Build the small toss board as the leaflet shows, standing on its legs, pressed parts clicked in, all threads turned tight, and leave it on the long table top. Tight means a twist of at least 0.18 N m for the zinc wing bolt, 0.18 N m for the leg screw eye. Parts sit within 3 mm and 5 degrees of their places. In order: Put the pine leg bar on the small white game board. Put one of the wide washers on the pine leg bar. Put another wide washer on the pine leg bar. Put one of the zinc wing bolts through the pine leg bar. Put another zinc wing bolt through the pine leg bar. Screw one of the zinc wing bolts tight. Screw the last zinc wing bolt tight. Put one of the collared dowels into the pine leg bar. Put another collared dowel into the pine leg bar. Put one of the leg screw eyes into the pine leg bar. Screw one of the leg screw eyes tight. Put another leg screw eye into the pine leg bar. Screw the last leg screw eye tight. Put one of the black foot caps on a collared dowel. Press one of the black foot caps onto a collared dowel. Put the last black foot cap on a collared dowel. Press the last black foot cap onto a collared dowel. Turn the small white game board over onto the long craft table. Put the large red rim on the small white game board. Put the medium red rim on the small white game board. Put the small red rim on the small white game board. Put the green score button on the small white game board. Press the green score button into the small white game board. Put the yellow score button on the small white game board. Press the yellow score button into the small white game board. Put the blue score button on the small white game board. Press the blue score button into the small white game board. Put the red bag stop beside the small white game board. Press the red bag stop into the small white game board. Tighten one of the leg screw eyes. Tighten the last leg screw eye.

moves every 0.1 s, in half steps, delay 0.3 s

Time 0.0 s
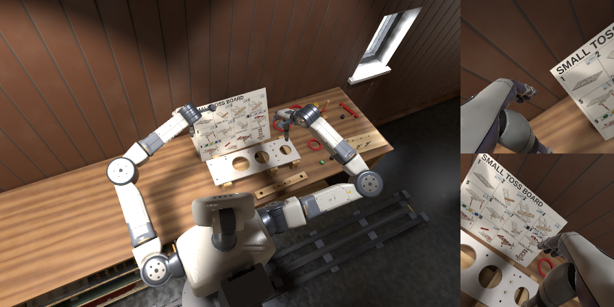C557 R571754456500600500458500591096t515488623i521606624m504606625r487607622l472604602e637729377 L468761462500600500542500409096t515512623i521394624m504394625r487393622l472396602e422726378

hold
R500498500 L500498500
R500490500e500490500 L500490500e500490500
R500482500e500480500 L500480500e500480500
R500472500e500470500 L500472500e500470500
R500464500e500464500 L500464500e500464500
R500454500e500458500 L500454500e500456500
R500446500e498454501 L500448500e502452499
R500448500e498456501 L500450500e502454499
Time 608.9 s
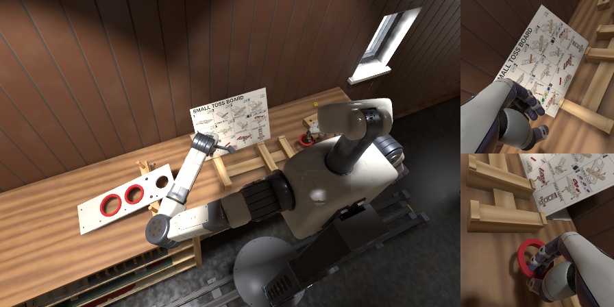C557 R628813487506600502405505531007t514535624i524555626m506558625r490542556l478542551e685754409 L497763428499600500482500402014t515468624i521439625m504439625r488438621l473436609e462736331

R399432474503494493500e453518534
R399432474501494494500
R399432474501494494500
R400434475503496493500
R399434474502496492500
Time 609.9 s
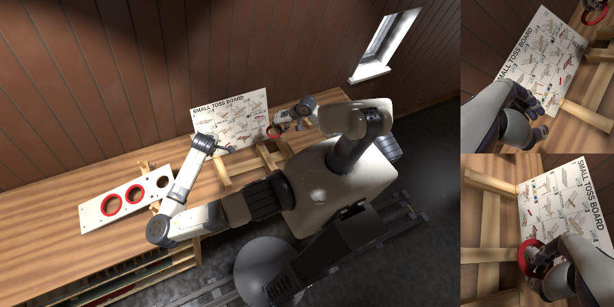C557 R576779474519598508404517523007t514535624i524555626m506558625r490542556l478542551e657760428 L497763428499600500482500402014t515468624i521439625m504439625r488438621l473436609e463736331

R425450480502496496500
R451468487501498497500e451478528
R477484494e479484519
R493494497
hold
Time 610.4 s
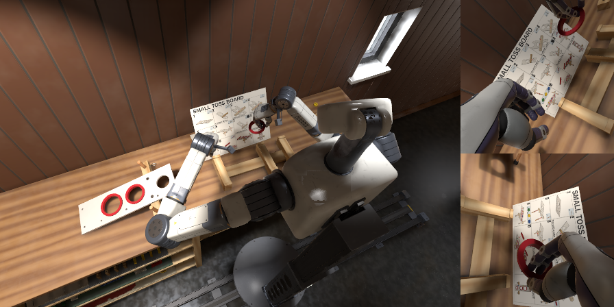C557 R554764469524596511404522520007t514535624i524554625m506558625r490542556l478542551e631757439 L497763428499600500482500402014t515468624i521439625m504439625r488438621l473436609e463736331

hold
hold
hold
hold
R501500502 B500503500
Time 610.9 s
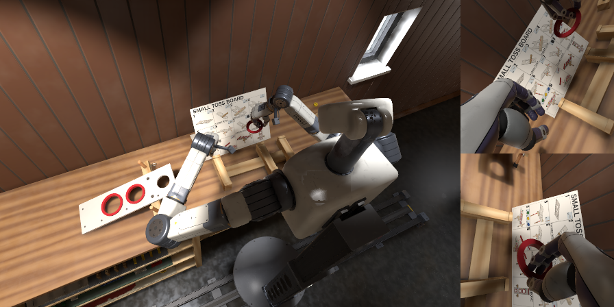C557 R552762468524596511404522520007t514535624i524554625m506558625r490542556l478542551e628755441 L497763428499600500482500402014t515468624i521439625m504439625r488438621l473436609e463736331

B501511500
B501521500
B500530500
Ri498492497r500501500 B500539500
B500547500
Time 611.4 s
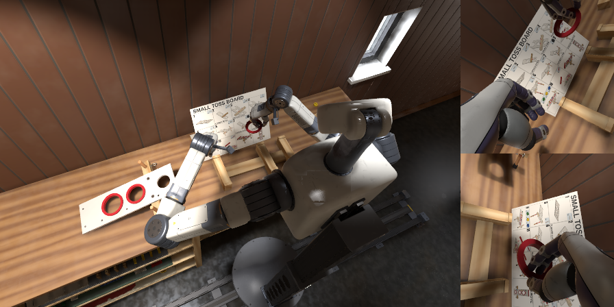C557 R550762468524597510404521520007t514535624i524554625m506558625r490542556l478542551e627755440 L495763428498600500482500402014t515468624i521439625m504439625r488438621l473436609e461736330

B500554500
B501558500
B501563500
B500565500
B500567500
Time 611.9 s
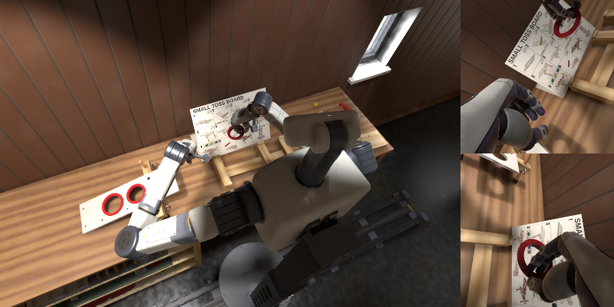C557 R527762457524596511404522520007t514535624i524555626m506558625r490543556l478542551e606755431 L472763417499600500482500402014t515468624i521439625m504439625r488438621l473436609e440736321

B501567501
B501565501
B500562500
B501558500
B501554500
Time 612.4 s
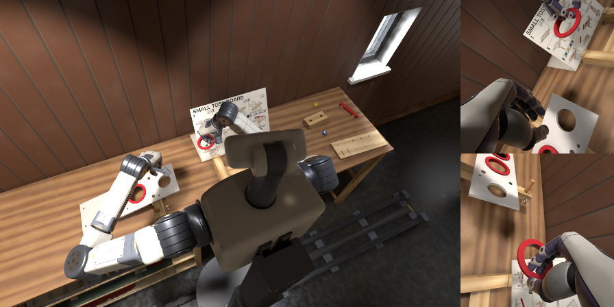C557 R493762441524596511404522520007t514535624i524555626m506558625r490543556l478542551e573755416 L438763401499600500483500402014t515468624i521439625m504439625r488438621l473436609e407736305

B500547500
B500538500
B500529500
B501521500
B501512500
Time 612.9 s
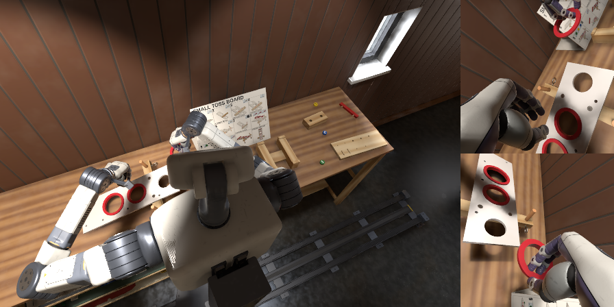C557 R466762429525596511404522520007t514535624i524555626m506558625r490543556l478542551e545755402 L411763389499600500483500402014t515468624i521439625m504439625r488438621l473436609e379736292

hold
hold
hold
hold
hold
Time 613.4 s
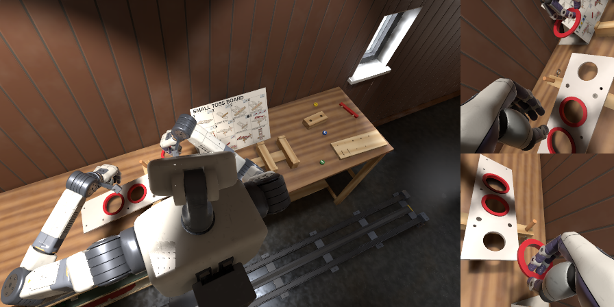C557 R459763426525596511404522520007t514535624i524555626m506558625r490543556l478542551e535755398 L404763386499600500483500402014t515468624i521439625m504439625r488438621l473436609e370736288

hold
hold
hold
hold
hold
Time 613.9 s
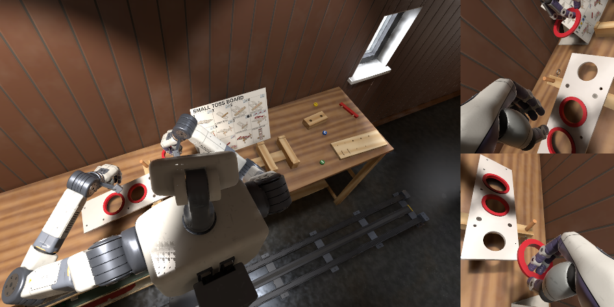C557 R459762426524596511404522520007t514535624i524555626m506558625r490543556l478542551e536755399 L404763386499600500483500402014t515468624i521439625m504439625r488438621l473436609e370736288

hold
hold
hold
hold
hold
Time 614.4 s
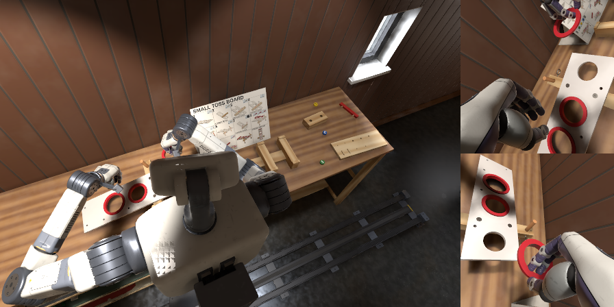C557 R459762426524596511404522520007t514535624i524555626m506558625r490543556l478542551e536755398 L404763386499600500483500402014t515468624i521439625m504439625r488438621l473436609e370736288

hold
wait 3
Rt503517494m500492496
hold
hold
hold
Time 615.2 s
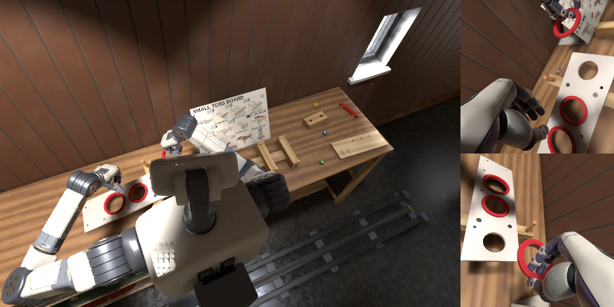C557 R459762426524596511404522520007t514535624i524555626m506558625r490543556l478542551e536755398 L404763386499600500483500402014t515468624i521439625m504439625r488438621l473436609e370736288

R493516490 L487514499501500497500
R483536478 L472534497502500496500
R471564459500498500500 L451560494503500491500
R460584447e508518476 L433580494504500488500
R459596441500498500500e510518475 L422592494506498487500
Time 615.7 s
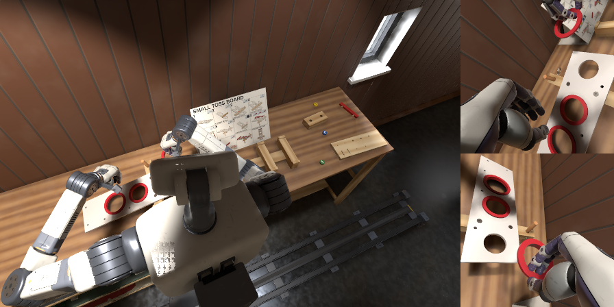C557 R458765424524596511404522519006t514535624i524555626m507558625r490543556l478542551e536755398 L403765386500600500483500402014t515468624i521439625m504439625r488438621l473436609e370736287

R463594448 L420596495507498488500
R478580464500498500500 L422596494506500487500
R492564481 L422596494506500487500
R502542496 L422596494506498487500
R506526501 L420598495507498488500
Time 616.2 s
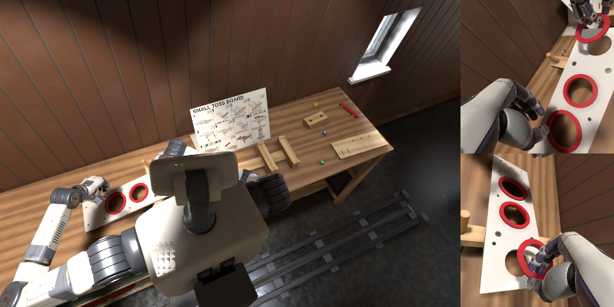C557 R449786412525596511404522518006t514535624i524555626m507558625r490543556l478542551e536760391 L386786385510599504483506402014t515468624i521439625m504439625r488438621l473436609e371734278

R504512502 L420596495507500488500
L423594496507500488500
L437584496505500489500
L457570497503500493500
L481552500
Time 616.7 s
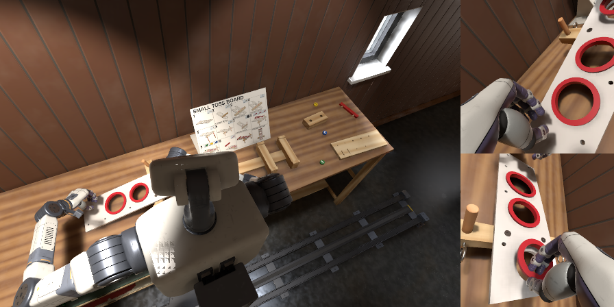C557 R449795411525596511404522518006t514535624i524555626m507558625r490543556l478542551e538763387 L366811384523597509485513402014t515468624i521439625m504439625r488438621l473436609e376742282

L498538501
L507526503
L506522501
L506518501
L504516502
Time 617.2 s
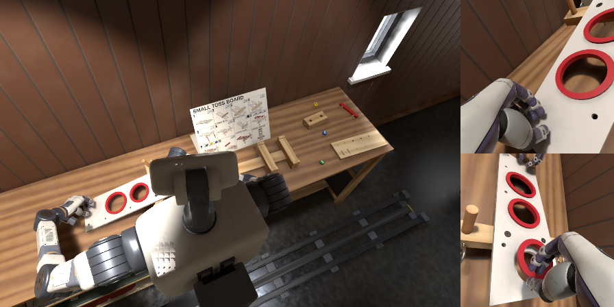C557 R449795411525596511404522518006t514535624i524555626m507558625r490543556l478542551e538763387 L359825384527596511486516402014t515468624i521439625m504439625r488438621l473436609e382750295

L503510501
Rt504518494i499493498 L502506499
hold
hold
Rt502517494i498491497
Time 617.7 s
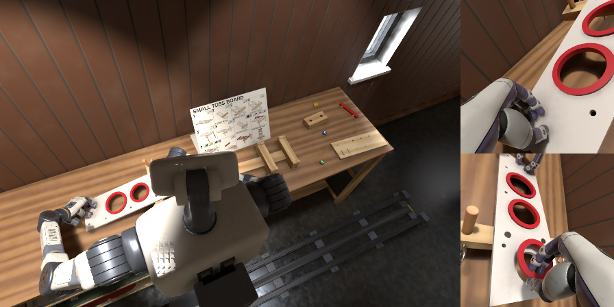C557 R449794411525596511404522518006t514535624i524555626m507558625r490543556l478542551e538763387 L360829384527596511486516402014t515468624i521438625m504439625r488438621l473436609e383752297

hold
Li500501500
R504502502499500503500
R508506504499500506500
R514510507497500507500
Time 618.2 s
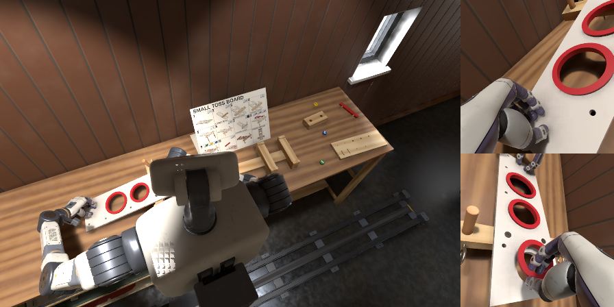C557 R449795411524596511404522518006t516535624i525556626m507558625r490543556l478542551e538763387 L360829384527596511486516402014t515468624i521438625m504439625r488438621l473436609e383752297

R516510509497500507500
R514512507
R507512503499500503500
R504510502 Lt499499500
R505504504
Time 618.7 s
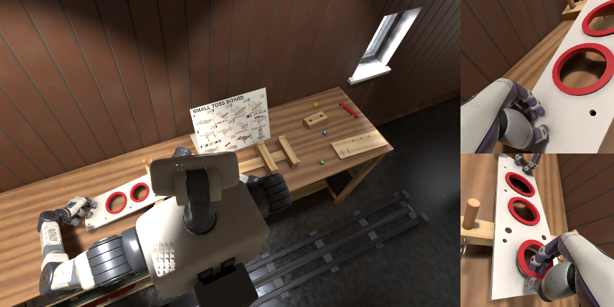C557 R452796412520597510403518517006t516535624i525556626m507558625r490543556l478542551e543763386 L360829384527596511486516402014t515468624i521439625m504439625r488438621l473436609e383752297

R503502505
R501504504
R498504504
R497504502
R497504499
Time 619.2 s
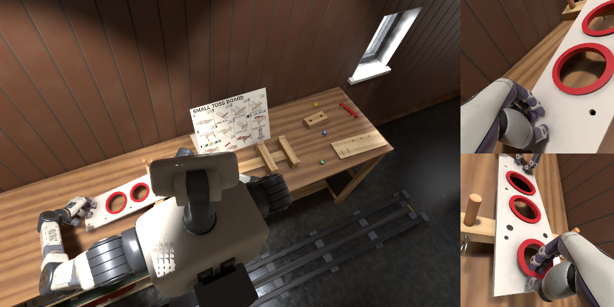C557 R453798412519598510403517517006t516535624i525556626m507558625r490543556l478542551e545764385 L360829384527596511486516402013t515467624i521439625m504439625r488438621l473436609e383752297

R501504497 Lt499501500
hold
R503502501
Li500499500
R499504503t501516494
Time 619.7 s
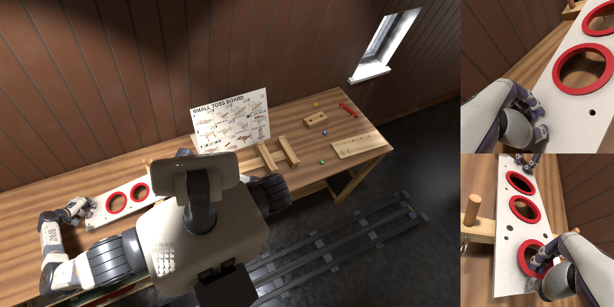C557 R453798412519598510403517517006t516535624i525556626m507558625r490543556l478542551e544764385 L360829384527596511486516402013t515467624i521439625m504439625r488438621l473436609e383752297

Rt500508497i499495498m499496498
Rt501500500i500501500m500499500 Lt499501501
Rt500498500i500503500m500502500
Rt500497500i500505500m500505500
Rt500490500i500514500m500511500r500499502l500499501
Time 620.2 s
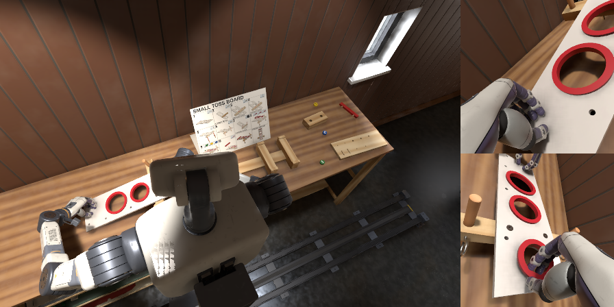C557 R453798412519598510403517517007t515534624i525555626m507558625r490543556l478542551e545764385 L360829384527596511486516402013t515467624i521439625m504439625r488438621l473436609e383752297

R498502501t500476500i499523499m500524500r500500504l500500503
Rt500472499m500517500r500499504l500499504
Rt500475498i499511499l501497504 Lt499502500
Rt499487499i500503500r500497504l501498505
Rt499504500r500498504
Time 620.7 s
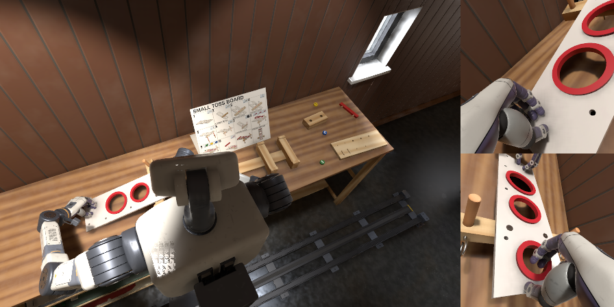C557 R453798412519598510403517517039t516521624i524575626m507576625r490543559l478541553e544764385 L360829384527596511486515402013t515467625i521439625m504439625r488438621l473436609e383752297

Rt500509501r500499505 Lt499502500
Rt500509501i500499500r500500502l500500502
Rr500500502
hold
hold
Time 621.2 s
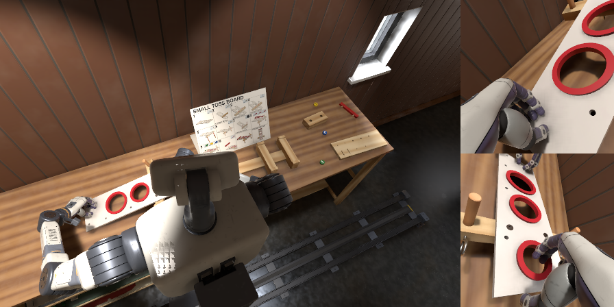C557 R453798412519598510403517517055t515510624i524581626m507581625r490540565l478539559e545764385 L360829384527596511486515402014t515468624i521439625m504439625r488438621l473436609e383752297

hold
Rl501500500
hold
R498498501
R497492499
R494486499
R494482499
R490484499
R486494500499500496500
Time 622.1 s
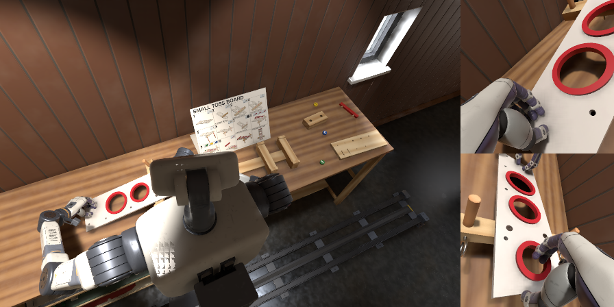C557 R453797412519598510403517517052t515513624i524580625m507581625r490540566l479539560e544764386 L360829384527596511486515402014t515468624i521439625m504439625r488438621l473436609e383752297

R479502502500500493500
R475508502501500494500
R475510502501500494500
R478510503500500493500
R479508504502502492500 Li500500501
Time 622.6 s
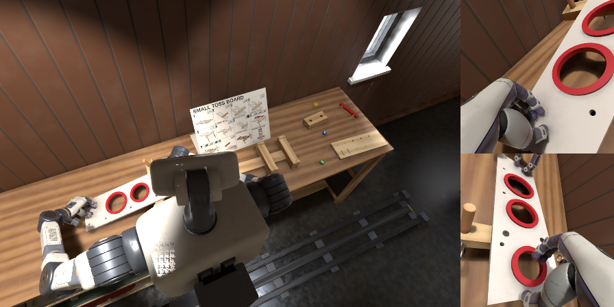C557 R449795412522597510404520517052t515513624i524580625m507581625r490540566l479539560e540763387 L360829384527596511486515402014t515468624i521439625m504439625r488438621l473436609e383752297

R481508503
R486506500501500497500
hold
Li500499500
Lt500500501
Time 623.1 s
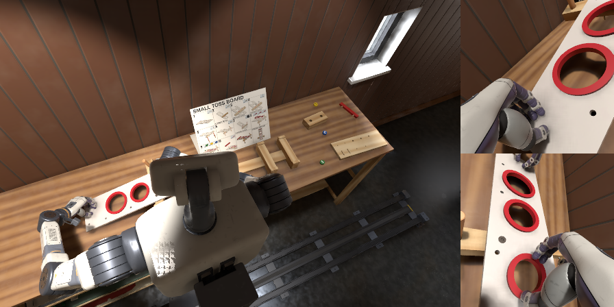C557 R444797413527596510405525518052t515513624i524580625m507581625r490540566l479539560e533762388 L360829384527596511486516402014t515469624i521439626m504439625r488438621l473436609e383752297

hold
R498502501 Li500499499
R501508502 Lt500500499
R502512503
R505516504
R502516503 Li500500501
R500518500
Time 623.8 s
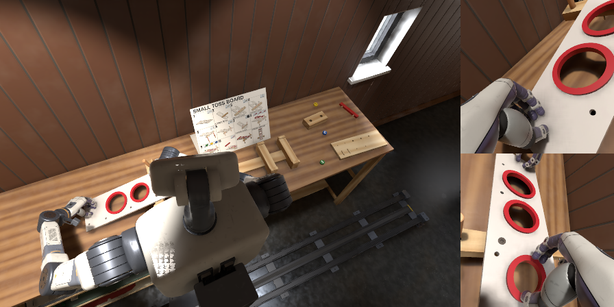C557 R444798413527596511405525518052t515513624i524580625m507581625r490540566l479539560e532762388 L360829384527596511486515402014t515468625i521439625m504439625r488438621l473436609e383752297

R503522501i500501500
R503528501 L501506502t500500501
R506532501t501503500
Rt501505500i501504500m499501501
Rt503507501i501505501
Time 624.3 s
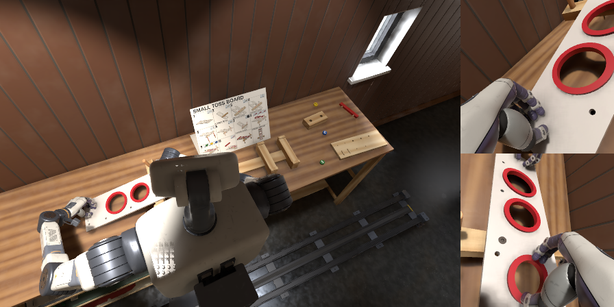C557 R444800413527596511405525518053t514511624i523578625m507580625r490540566l479539560e532762387 L360829384527596512486516402014t515468624i521438626m504439625r488438621l473436609e383752297

Rt503508500i501501500m499498500r500500499l500500499
Rt503514500i500496500m500496500r500500497l500500498 Li500501499
Rt504521498i499491499m500493499l501500497 Lt500501500
Rr500500497
Rt504522498i499492499r500500497l501501497
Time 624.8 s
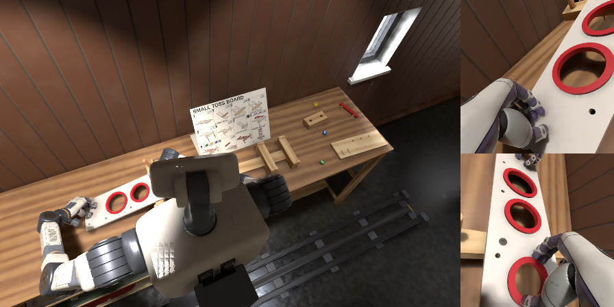C557 R443800413528595511405525518057t512508624i524580625m506580624r490540566l479539560e531762387 L360829384527596512486516402014t515467625i521438626m504439625r488438621l473436609e383752297

R508524504t504517499i500493499m500499500r500500497 Lt500502500
R506516506t503513500i500495500m500503501r500500497l500500498
R505504504t503509500i500496500m500504501r500500497l500500498
R502486503t503506500i500497500m500504501l500500498 Lt500502500
R513468508501502504500t502508499i499494499m500501500r500501499l500501498
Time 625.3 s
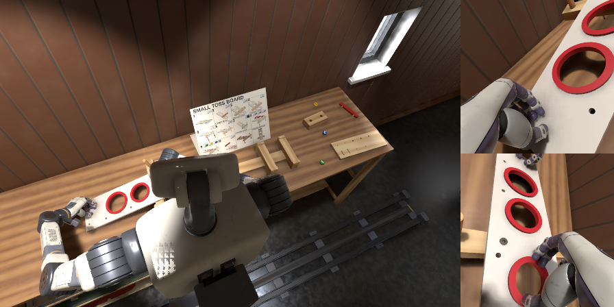C557 R443800413528595511405526518050t512510624i523578625m506573624r490540561l479540555e531762387 L360829384527596511486516402013t515467624i521439625m504439625r488438621l473436609e383752297

R533450521500504507500t501512499i499490499m500494499 L502504499t499501500
R561444534498506511500t501513498i499491499m500492499r500502499l500501499
R585440549496508515500t500501501i501499501m500498501r500500508l500499507 L499504498t498501501
R600438556494510516500t500499501i501501501m500501501r500499507 L499502498t498501501
R605438560496510515500t499495502i501503501m500501501r500499505l500499505 L499502498
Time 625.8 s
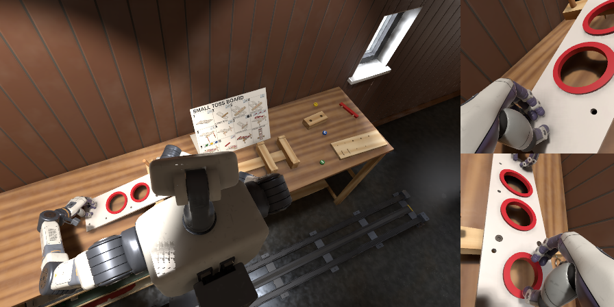C557 R447794415526596510405524520037t515521623i523572625m506575624r490540559l479540553e534761389 L360829384527596511486515402014t516468624i521439625m504439625r488438621l473436609e383752297

R604438559496510515500r500500502l500500502 L496502498t498501500
R604436559494510516500 Lt498501500
R602438557494510516500t500499500 L496502498
R605438558496510515500 L496500498501500502500
R580454545495508511500 L496500498
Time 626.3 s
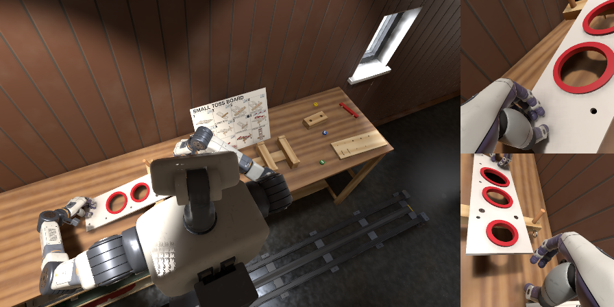C557 R471779428513599505404511527033t515523625i524570626m506572625r490540565l478539559e558758392 L359829384527596511486515402014t515468624i521439625m504439625r488438621l473436609e383752297

R539476522
Lt501499500
hold
R497500499500500500500
hold
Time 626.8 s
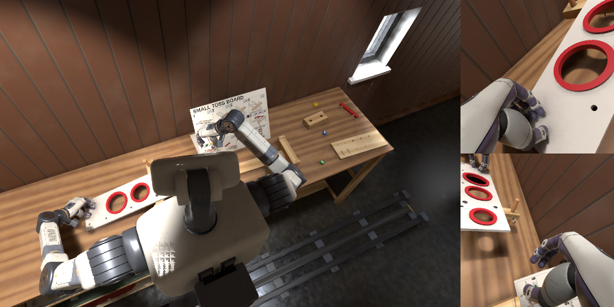C557 R492766439502600501406502533034t515522625i524571626m506572625r490540566l478539560e576751392 L359829383526596511485516402014t514468624i521439625m504439625r488438621l473436609e383752297

R507498503
R520488513499502503500 L506498501
R529478519498504504500 L507498503499500498500
R523484513
R509494506
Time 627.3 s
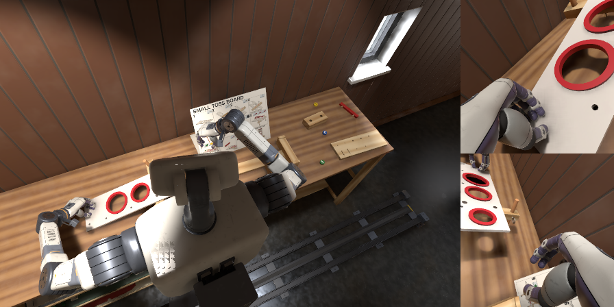C557 R492765439502600501406502533034t515522625i524571626m506572625r490540566l478539560e576751392 L359829383526596511486516402013t515467624i521439625m504439625r488438621l473436609e383752297

L500498500
hold
L499498498
hold
hold
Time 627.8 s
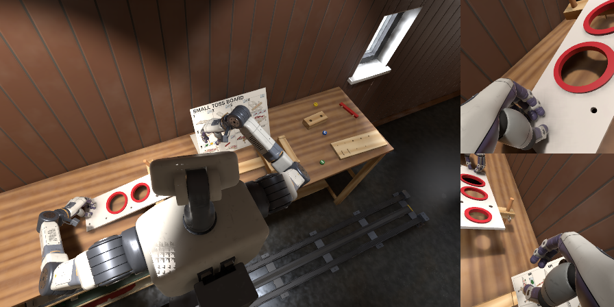C557 R496762442500600500406500535034t515522625i524571626m506572625r490540566l478539560e578749393 L360829384527596511486515402013t515467624i521439625m504439625r488438621l473436609e383752297

hold
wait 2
L500498500
L497494499
L496486498
L499476498
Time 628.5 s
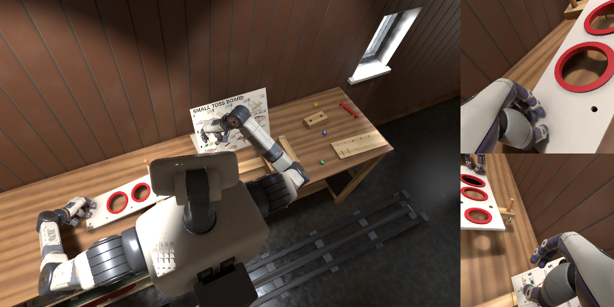C557 R496762442500600500406501535034t515522625i524571626m506572625r490540566l478539560e578749393 L359828384527596511486515402013t515467624i521439625m504439625r488438621l473436609e383751296

L510456501499500503500
L527438501499500506500
R502500499 L552418502497500509500
L573406505495500511500
L582398508495502511500
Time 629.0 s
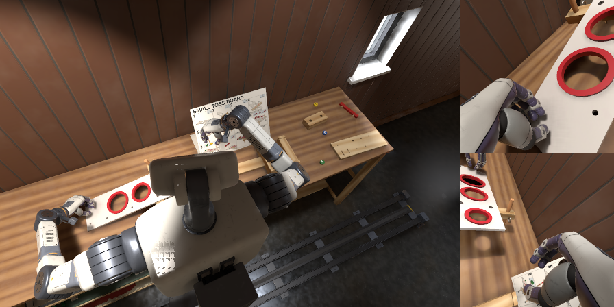C557 R496762442500600500406501535034t515522625i524571626m506572625r490540566l478539560e578749393 L360823384526596511486515402013t515467624i521439625m504439625r488438621l473436609e381750293

L583400510495502511500
L583398510495500511500
L582400508495500511500
L582398508493500512500
L579400507493500512500
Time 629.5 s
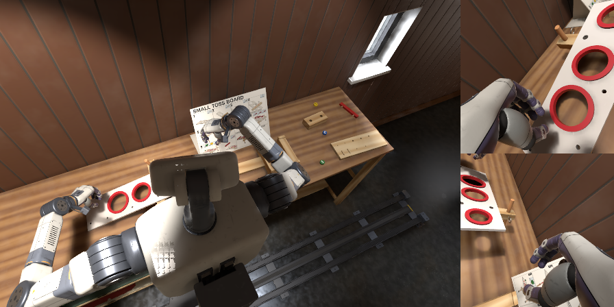C557 R496762442500600500406500535034t515522625i524571626m506572625r490540566l478539560e579749393 L376799384516598507484509402013t515467624i521439625m504439625r488438621l473436609e374738279

L580400509496502512500
L575408508495502511500
L559428506496500508500
L538452503496500505500
L520478501
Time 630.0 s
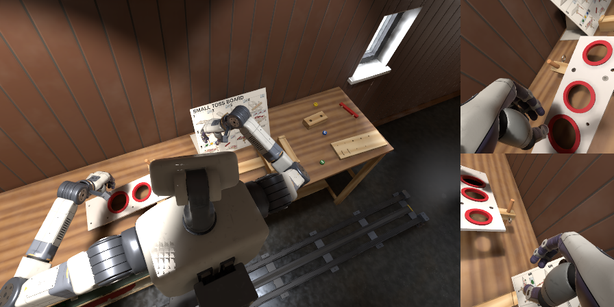C557 R496762442501600500406501535034t515522625i524571626m506572625r490540566l478539560e578749393 L397774386505600502483503402013t515467624i521439625m504439625r488438621l473436609e370734282

hold
L500500500500500500500
hold
hold
hold
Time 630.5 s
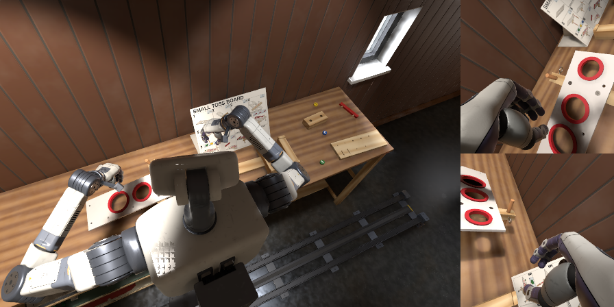C557 R496762442500600500406501535034t515522625i524571626m506572625r490540566l478539560e578749393 L406763387500600500482500402013t515467624i521439625m504439625r488438621l473436609e370735290

hold
hold
hold
hold
hold
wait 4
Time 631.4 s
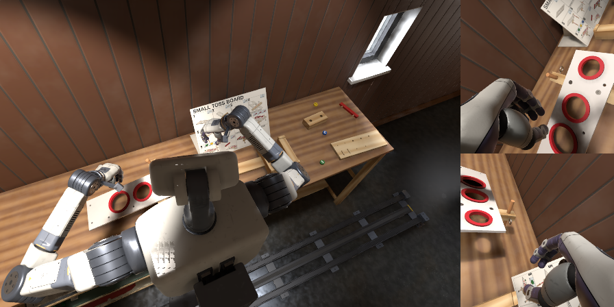C557 R496762442500600500406501535034t515522625i524571626m506572625r490540566l478539560e578749393 L406763387500600500482500402013t515467624i521439625m504439625r488438621l473436609e370735290

hold
hold
hold
hold
hold
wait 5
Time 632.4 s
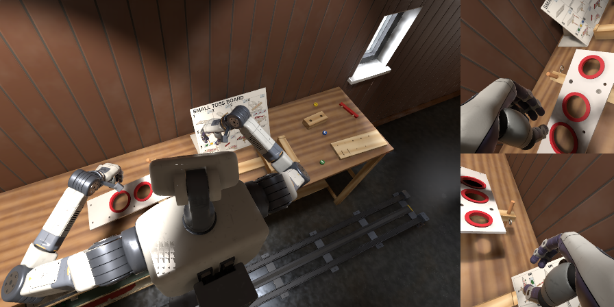C557 R496762442500600500406501535034t515522625i524571626m506572625r490540566l478539560e579749393 L406763387500600500482500402013t515467624i521439625m504439625r488438621l473436609e370735290

hold
hold
hold
hold
hold
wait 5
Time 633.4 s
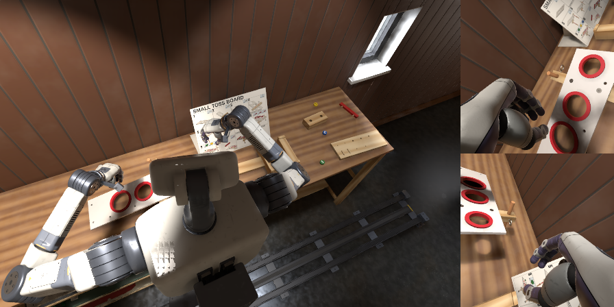C557 R496762442500600500406501535034t515522625i524571626m506572625r490540566l478539560e579749393 L406763387500600500482500402013t515467624i521439625m504439625r488438621l473436609e370735290

hold
hold
hold
hold
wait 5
B500499500
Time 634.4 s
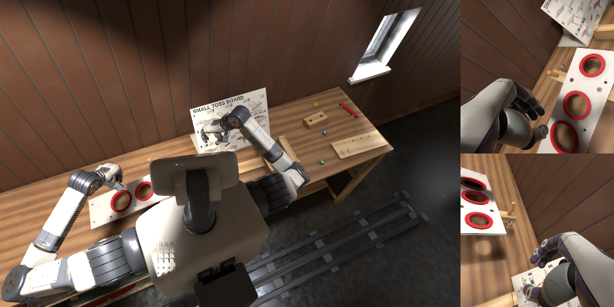C557 R496762442500600500406501535034t515522625i524571626m506572625r490540566l478539560e579749393 L406763387500600500482500402013t515467624i521439625m504439625r488438621l473436609e370735290

B500494500
B499484500
B499472500
B500462500
B500453500
B499446500
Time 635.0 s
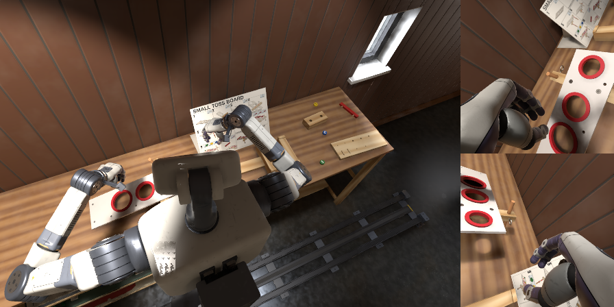C557 R499762443501600500406501535034t515522625i524571626m506572625r490540566l478539560e581749394 L409763388501600500482500402013t515467624i521439625m504439625r488438621l473436609e372735291

B499441500
B500437500
B500434500
B499435500
B499437499
